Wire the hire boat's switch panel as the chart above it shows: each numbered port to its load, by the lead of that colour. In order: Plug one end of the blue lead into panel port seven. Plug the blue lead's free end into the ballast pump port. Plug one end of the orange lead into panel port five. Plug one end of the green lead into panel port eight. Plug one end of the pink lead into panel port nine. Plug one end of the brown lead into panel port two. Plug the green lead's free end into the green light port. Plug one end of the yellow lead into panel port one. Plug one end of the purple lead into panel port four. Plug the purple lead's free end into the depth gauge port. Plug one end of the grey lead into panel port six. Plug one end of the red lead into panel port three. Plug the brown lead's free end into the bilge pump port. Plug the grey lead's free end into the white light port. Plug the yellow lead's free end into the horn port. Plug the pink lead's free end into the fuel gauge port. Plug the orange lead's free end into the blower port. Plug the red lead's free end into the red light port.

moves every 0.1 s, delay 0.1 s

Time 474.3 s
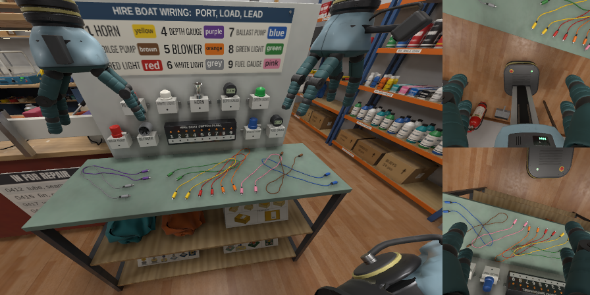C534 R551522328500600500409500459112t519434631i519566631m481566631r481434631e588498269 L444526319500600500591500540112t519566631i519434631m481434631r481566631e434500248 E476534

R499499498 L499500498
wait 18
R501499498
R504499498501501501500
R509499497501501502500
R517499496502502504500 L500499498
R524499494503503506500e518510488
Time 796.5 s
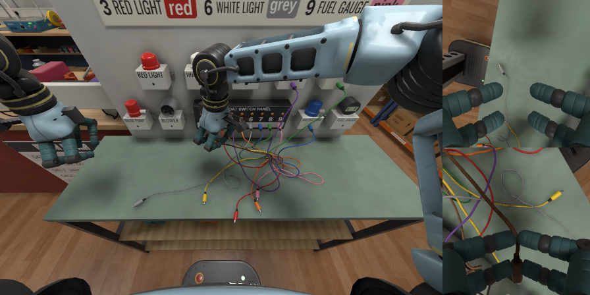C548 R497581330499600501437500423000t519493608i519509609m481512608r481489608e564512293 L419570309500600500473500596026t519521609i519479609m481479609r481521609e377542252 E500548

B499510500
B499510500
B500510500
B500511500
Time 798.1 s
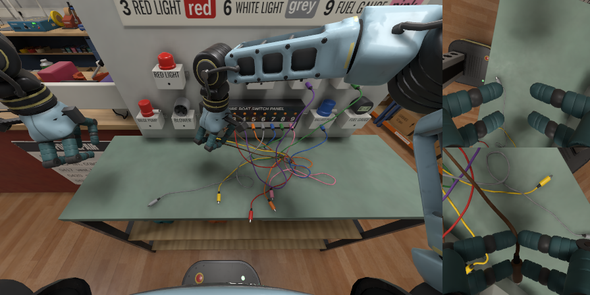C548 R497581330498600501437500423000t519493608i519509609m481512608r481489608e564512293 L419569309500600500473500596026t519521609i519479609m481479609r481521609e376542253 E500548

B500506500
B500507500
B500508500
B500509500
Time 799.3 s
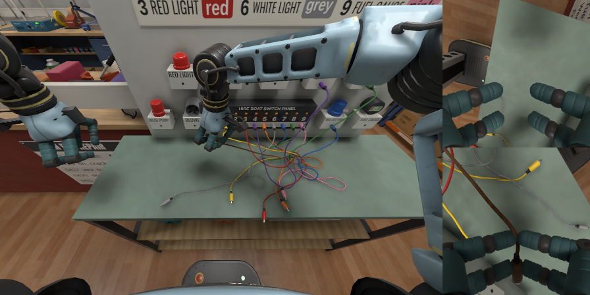C548 R497581330499600501437500423000t519493608i519509609m481512608r481489608e565512293 L419570309500600500473500596026t519521609i519479609m481479609r481521609e377542252 E500548

B500507500
B500505500
B500503500
hold
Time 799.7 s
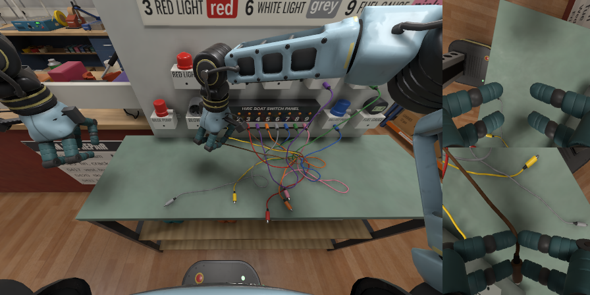C548 R497581330499600501437500423000t519493608i519509609m481512608r481489608e565512293 L419570309500600500473500596026t519521609i519479609m481479609r481521609e377542252 E500548

hold
B500502500
B500504500
B500505500
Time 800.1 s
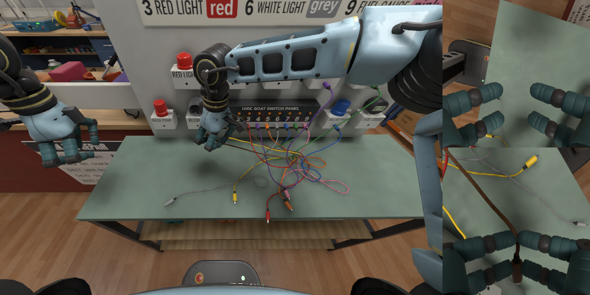C548 R497581330498600501437500423000t519493608i519509609m481512608r481489608e564512293 L419569309500600500473500596026t519521609i519479609m481479609r481521609e376542252 E500548

B499506500
B499508500
B500509500
B500510500
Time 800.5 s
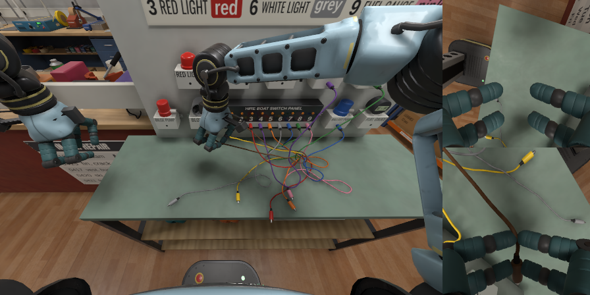C548 R497581330498600501437500423000t519493608i519509609m481512608r481489608e564512293 L419569309500600500473500596026t519521609i519479609m481479609r481521609e377542252 E500548

B500510500
B500511500
B500511500
B499510499
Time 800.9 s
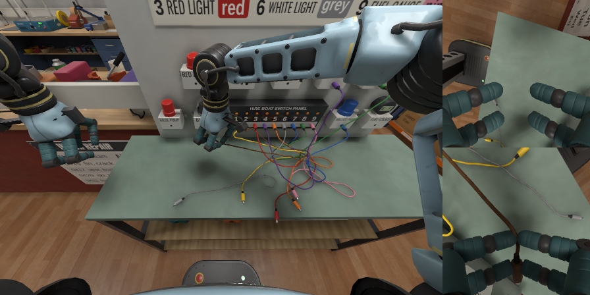C548 R497581330498600501437500423000t519493608i519509609m481512608r481489608e565512293 L419570309500600500473500596026t519521609i519479609m481479609r481521609e377542252 E500548

B499509500
B500509500
B500508500
B500507500
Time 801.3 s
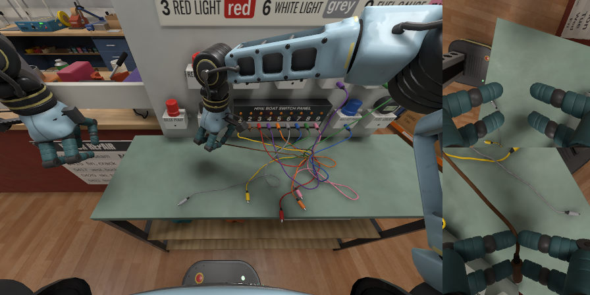C548 R497581330498600501437500423000t519493608i519509609m481512608r481489608e565512293 L419569309500600500473500596026t519521609i519479609m481479609r481521609e377542253 E500548

B500505500
B500504500
hold
hold
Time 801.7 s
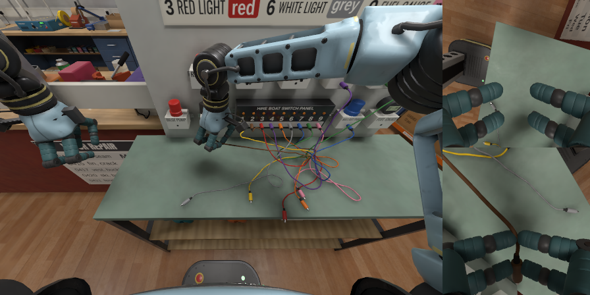C548 R497581330498600501437500423000t519493608i519509609m481512608r481489608e565512293 L419570309500600500473500596026t519521609i519479609m481479609r481521609e377542252 E500548

B500502500
B500504500
B500507500
B500508500
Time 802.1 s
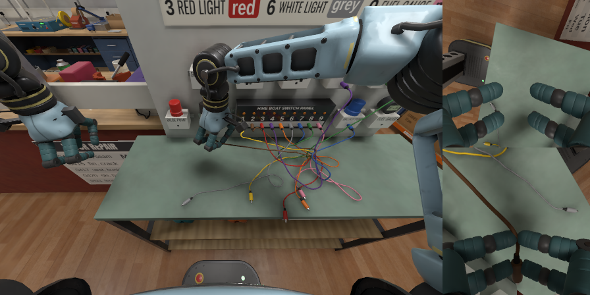C548 R497581330498600501437500423000t519493608i519509609m481512608r481489608e564512293 L419569309500600500473500596026t519521609i519479609m481479609r481521609e376542252 E500548

B500509500
B500510500
B499510500
B499509500
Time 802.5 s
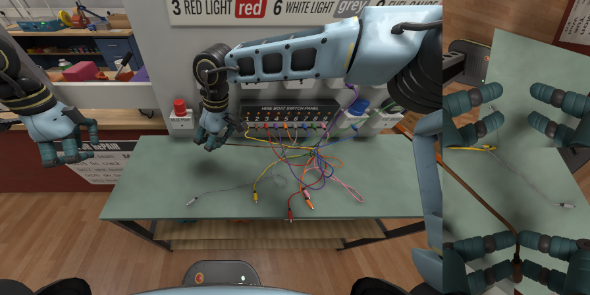C548 R497581330498600501437500423000t519493608i519509609m481512608r481489608e565512293 L419570309500600500473500596026t519521609i519479609m481479609r481521609e377542252 E500548

B500508500
B500506500
B500504500
hold
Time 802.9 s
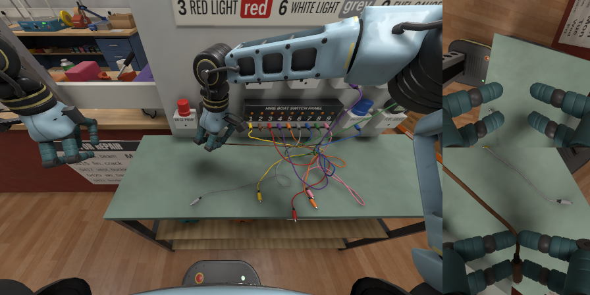C548 R497581330498600501437500423000t519493608i519509609m481512608r481489608e564512293 L419570309500600500473500596026t519521609i519479609m481479609r481521609e376542252 E500548

hold
hold
hold
B500502500
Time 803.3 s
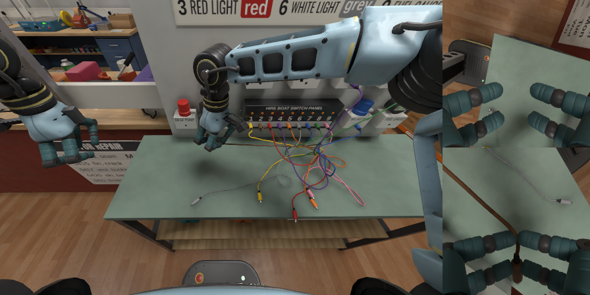C548 R497581330498600501437500423000t519493608i519509609m481512608r481489608e564512293 L419569309500600500473500596026t519521609i519479609m481479609r481521609e376542252 E500548

B500504500
B500505500
B500506500
B500507500
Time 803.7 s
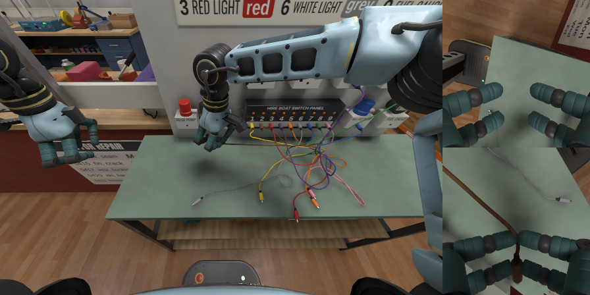C548 R497581330498600501437500423000t519493608i519509609m481512608r481489608e564512293 L419570309500600500473500596026t519521609i519479609m481479609r481521609e377542252 E500548

B501509500
B501510500
B501510500
B500510500
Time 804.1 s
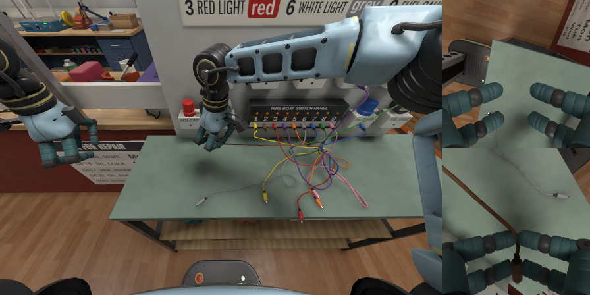C548 R497581330498600501437499423000t519493608i519509609m481512608r481489608e564512293 L419569309500600500473500596026t519521609i519479609m481479609r481521609e376542252 E500548

B500510500
B500511500
B501510500
B501510500
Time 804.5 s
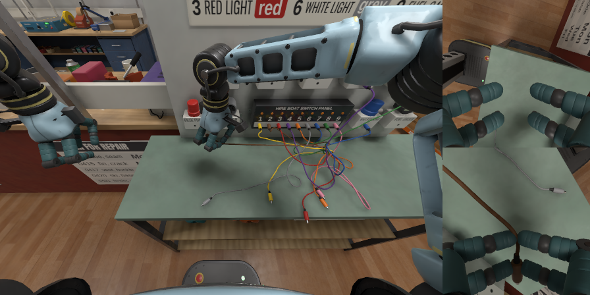C548 R497581330498600501437500423000t519493608i519509609m481512608r481489608e564512293 L419569309500600500473500596026t519521609i519479609m481479609r481521609e376542252 E500548

B500508500
B500508500
B500506500
B500505500
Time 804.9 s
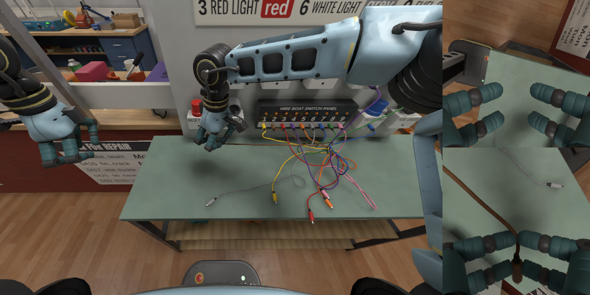C548 R497581329498600501437500423000t519493608i519509609m481512608r481489608e564512293 L419570309500600500473500596026t519521609i519479609m481479609r481521609e376542252 E500548

B500503500
hold
B500501500
B500502500
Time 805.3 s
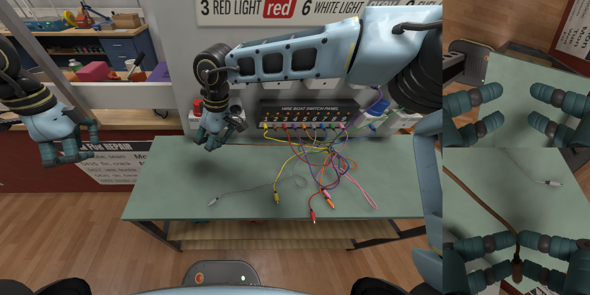C548 R497581330498600501437500423000t519493608i519509609m481512608r481489608e564512293 L419570309500600500473500596026t519521609i519479609m481479609r481521609e376542252 E500548

B500503500
B500505500
B501506500
B501508500
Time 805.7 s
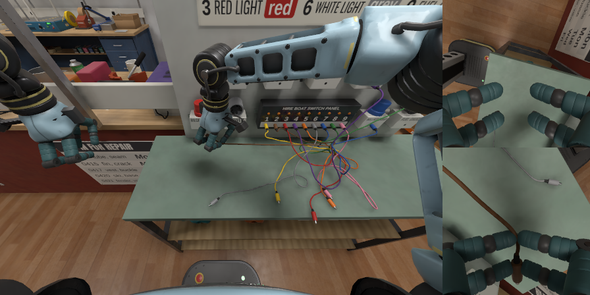C548 R497581330498600501437499423000t519493608i519509609m481512608r481489608e564512293 L419569309500600500473500596026t519521609i519479609m481479609r481521609e376542252 E500548

B500509500
B500510500
R500499498 B500510500
B501510500
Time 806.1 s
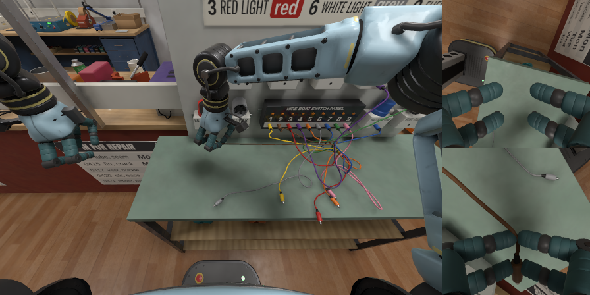C548 R497581330498600501437500423000t519493608i519509609m481512608r481489608e565512293 L419569309500600500473500596026t519521609i519479609m481479609r481521609e377542252 E500548

B501510500
B501510500
B500510500
B500510500
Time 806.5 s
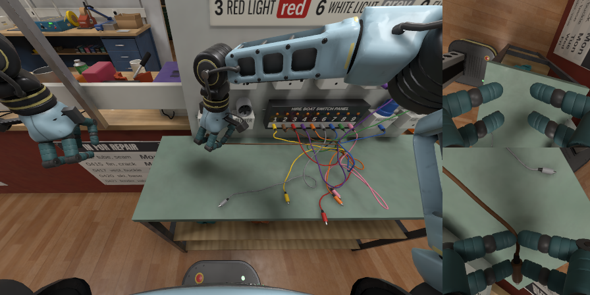C548 R497581330498600501437499423000t519493608i519509609m481512608r481489608e565512293 L419570309500600500473500596026t519521609i519479609m481479609r481521609e377542252 E500548

B500509500
B500507500
B500506500
B500504500
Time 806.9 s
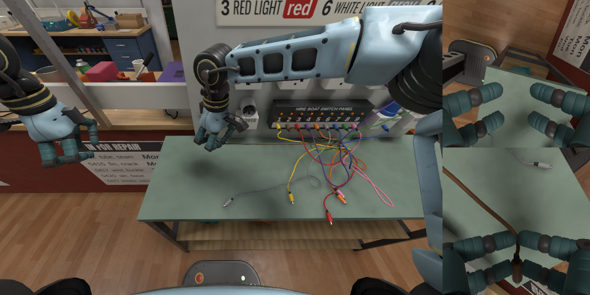C548 R497581330498600501437500423000t519493608i519509609m481512608r481489608e565512293 L419570309500600500473500596026t519521609i519479609m481479609r481521609e377542252 E500548

B500503500
hold
B501502500
B501502500
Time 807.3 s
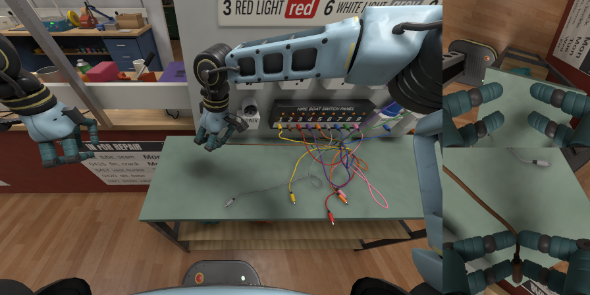C548 R497581330498600501437500423000t519493608i519509609m481512608r481489608e564512293 L419570309500600500473500596026t519521609i519479609m481479609r481521609e376542252 E500548

B500502500
hold
hold
hold
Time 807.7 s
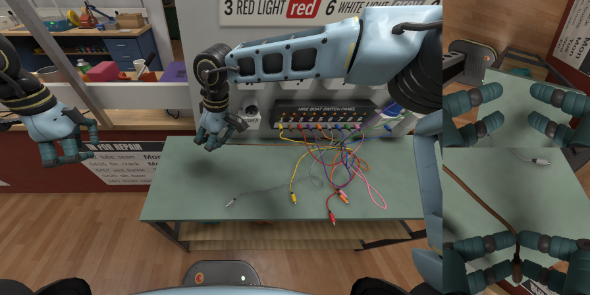C548 R497581330498600501437500423000t519493608i519509609m481512608r481489608e564512293 L419570309500600500473500596026t519521609i519479609m481479609r481521609e376542252 E500548

hold
hold
hold
hold
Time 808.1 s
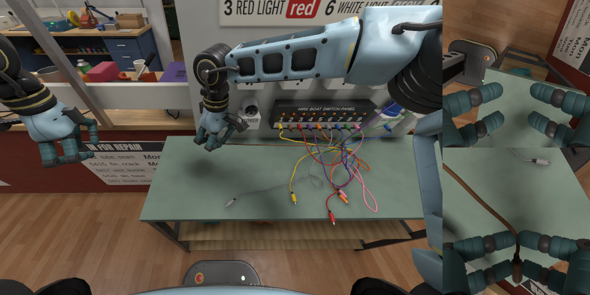C548 R497581330498600501437500423000t519493608i519509609m481512608r481489608e564512293 L419570309500600500473500596026t519521609i519479609m481479609r481521609e376542252 E500548

R501503500500507500500
R500507503500516500500
R498514507501531500500
R497520511501542500500
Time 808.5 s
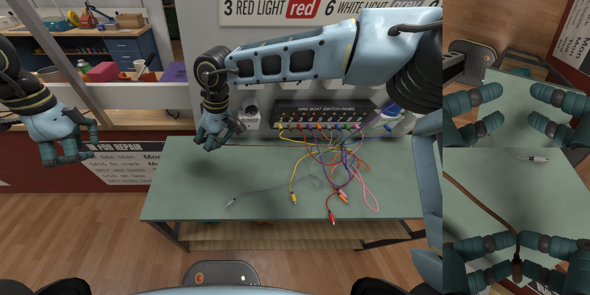C548 R497583330498600501429499430000t519493608i519509609m481512608r481489608e564512293 L419569309500600500473500596026t519521609i519479609m481479609r481521609e376542252 E500548

R496524515501549500500
R496525519501548500500
R496525524501539500500
R497523528502528500500
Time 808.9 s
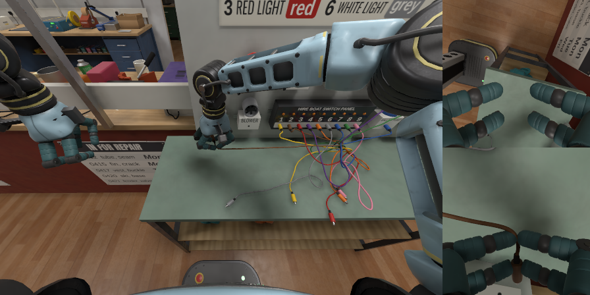C548 R496591336500600502403500477000t519493608i519509609m481512608r481489608e558513294 L419570309500600500473500596026t519521609i519479609m481479609r481521609e376542252 E500548

R498520530501517500500
R499515529501510500500
R500509523501505500500
R500504515
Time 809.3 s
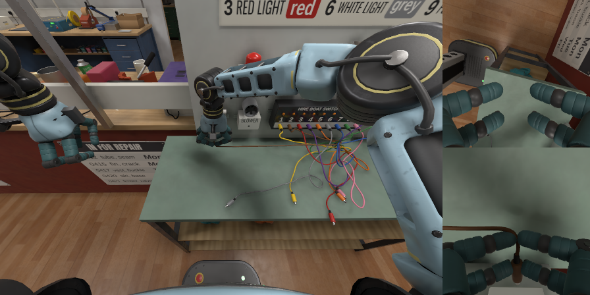C548 R495598346500600502400500497000t519493608i519509609m481512608r481489608e552520297 L419570309500600500473500596026t519521609i519479609m481479609r481521609e376542252 E500548

R501501508
hold
hold
hold
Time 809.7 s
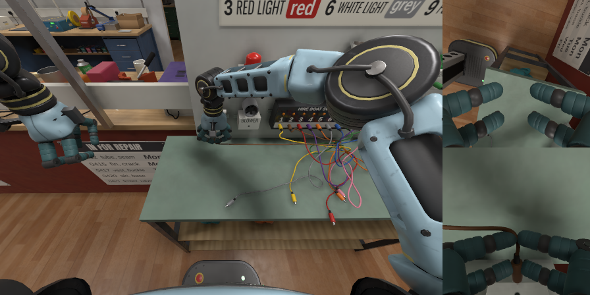C548 R495599349500600503400500499000t519493608i519509609m481512608r481489608e550523299 L419569309500600500473500596026t519521609i519479609m481479609r481521609e376542252 E500548

hold
hold
hold
hold
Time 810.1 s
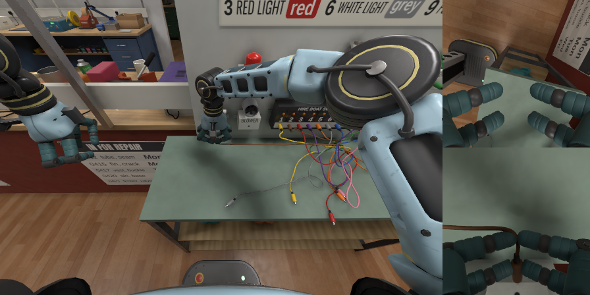C548 R495599349500600503400500498000t519493608i519509609m481512608r481489608e550523298 L419570309500600500473500596026t519521609i519479609m481479609r481521609e376542252 E500548

hold
hold
R500499501500501500500
R500499504
